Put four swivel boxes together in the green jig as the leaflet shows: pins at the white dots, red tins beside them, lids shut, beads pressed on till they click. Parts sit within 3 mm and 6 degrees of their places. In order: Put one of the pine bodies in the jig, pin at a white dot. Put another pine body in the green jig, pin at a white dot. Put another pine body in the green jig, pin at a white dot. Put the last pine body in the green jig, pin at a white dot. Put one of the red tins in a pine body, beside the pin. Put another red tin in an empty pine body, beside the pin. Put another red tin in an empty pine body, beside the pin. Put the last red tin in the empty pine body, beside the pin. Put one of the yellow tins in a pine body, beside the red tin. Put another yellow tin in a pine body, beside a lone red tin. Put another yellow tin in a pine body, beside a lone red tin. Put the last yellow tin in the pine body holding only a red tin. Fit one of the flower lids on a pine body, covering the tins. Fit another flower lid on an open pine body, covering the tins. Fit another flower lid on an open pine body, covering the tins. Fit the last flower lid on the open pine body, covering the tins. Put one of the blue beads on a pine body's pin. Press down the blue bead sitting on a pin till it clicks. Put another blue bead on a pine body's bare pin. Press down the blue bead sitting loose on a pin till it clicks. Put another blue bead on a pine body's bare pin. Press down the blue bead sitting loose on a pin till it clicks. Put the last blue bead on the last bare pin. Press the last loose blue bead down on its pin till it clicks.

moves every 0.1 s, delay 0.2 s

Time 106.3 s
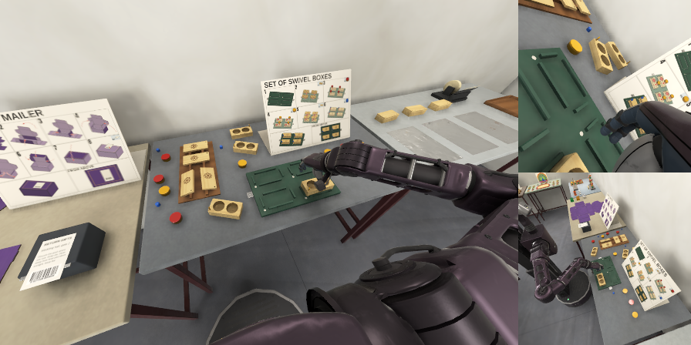C549 R544610340515598510451499587071t513497605i520581606m505581606r492534555l482533550e607560281

R498475499e500477500
R498476499e500477500
R499477500e500476499
R499478500e500476499
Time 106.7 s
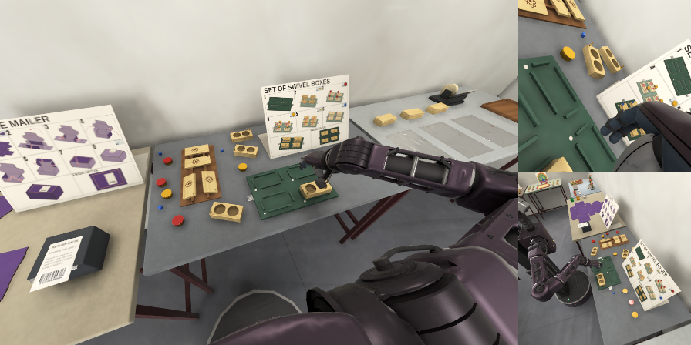C549 R544608340515598510451499587071t513497605i520581606m505581606r492534555l482533550e607561281

R499477500e500476499
R499476500e500475500
R499478499e500476500
R499481500e500479499
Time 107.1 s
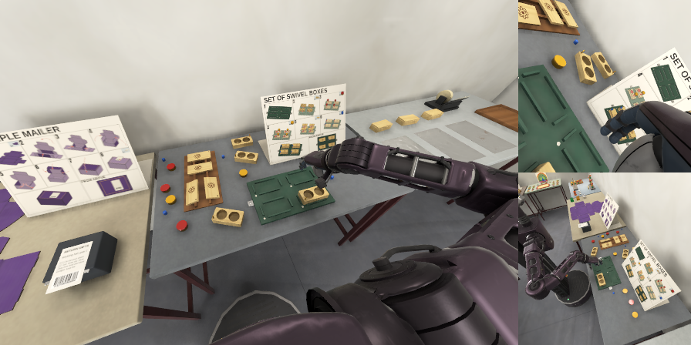C549 R544609340515598510451499587071t513497605i520581606m505581606r492534555l482533550e607560281

R499485500e500481500
R499490500e499486500
hold
hold
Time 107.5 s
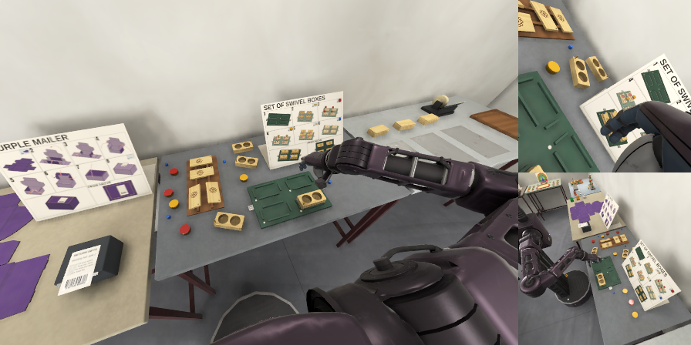C549 R544610340515598510451499587071t513497605i520581606m505581606r492534555l482533550e607561281

hold
hold
hold
B501500504
B503500517
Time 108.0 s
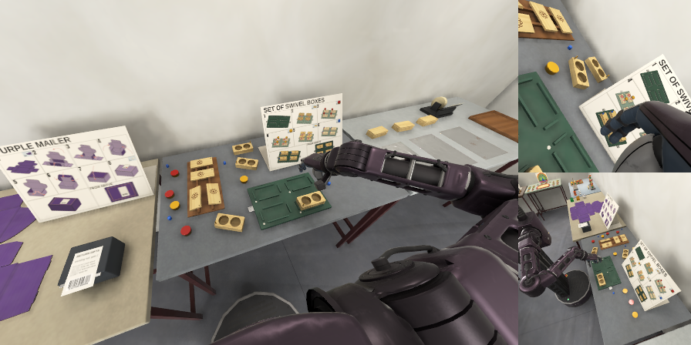C549 R544611340515598510451499587071t513497605i520581606m505581606r492534555l482533550e607561281

B505499535
B507498550
B509498556
B509499556
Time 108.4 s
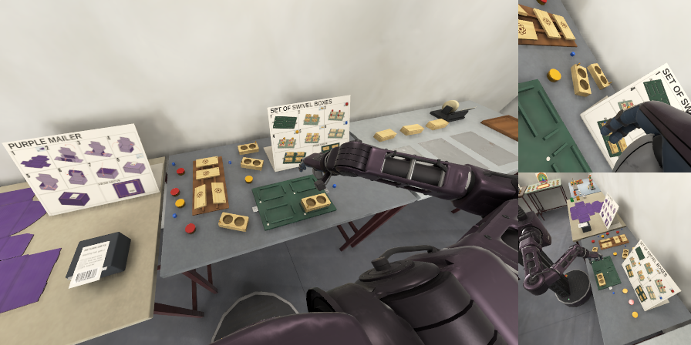C549 R544611340515598510451499587071t513497605i520581606m505581606r492534555l482533550e607561281

B507499547
B505499533
B502500514
R500499498
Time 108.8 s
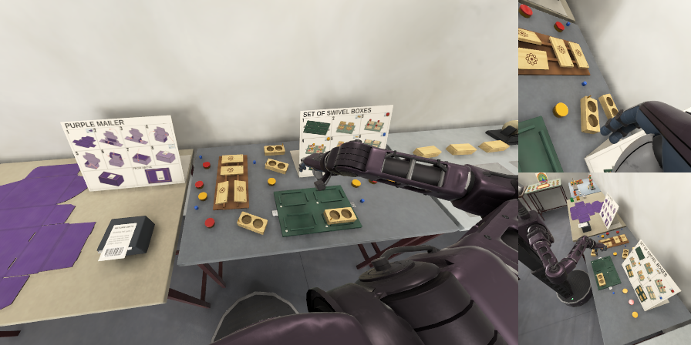C549 R544611340515598510451499587071t513497605i520581606m505581606r492534555l482533550e606561281

hold
hold
hold
hold
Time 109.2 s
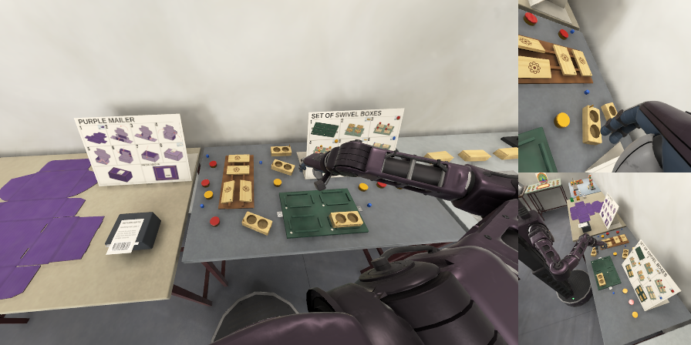C549 R544611340515598510451499587071t513497605i520581606m505581606r492534555l482533550e607561281

R493504497499497501500
R487510493499493502500
R480515489499489502500
R476518487498487502500
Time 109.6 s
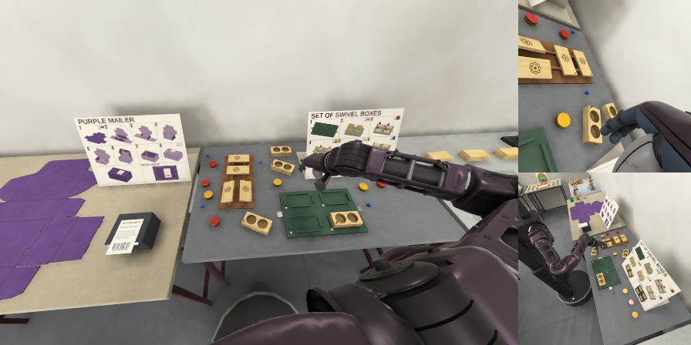C549 R542612339514599510448499585071t513497605i520581606m505581606r492534555l482533550e606563281

R471522485497484503500
R468525483496482504500
R467527482495481504500
R466527482495481503500
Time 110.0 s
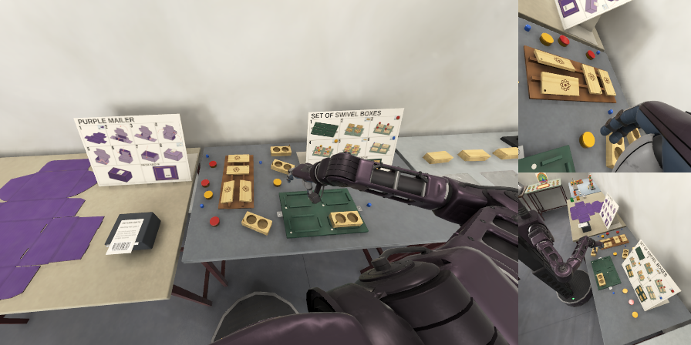C549 R532621334508599509431499573071t513497605i520581606m505581606r492534555l482533550e603575282

R469525484496483503500
R473524486497485503500
R478523488497488502500
R483521491497491501500
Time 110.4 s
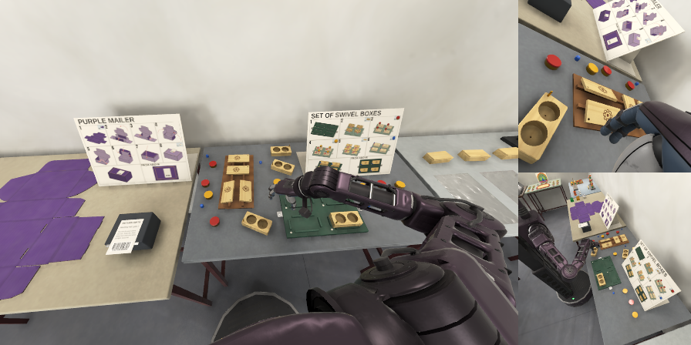C549 R517633326501600503413500550071t513497605i520581606m505581606r492534555l482533550e597587284

R487519494498493501500
R492516496
R496509497500498500500
hold
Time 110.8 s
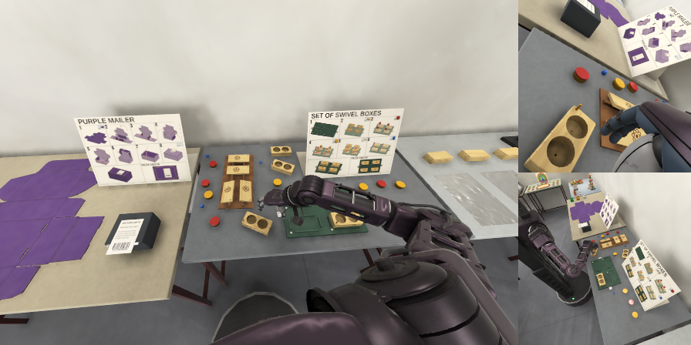C549 R512641323500600500409500541071t513497605i520581606m505581606r492534555l482533550e592594285

R499500500
hold
R498501499
R491506497
R484512494
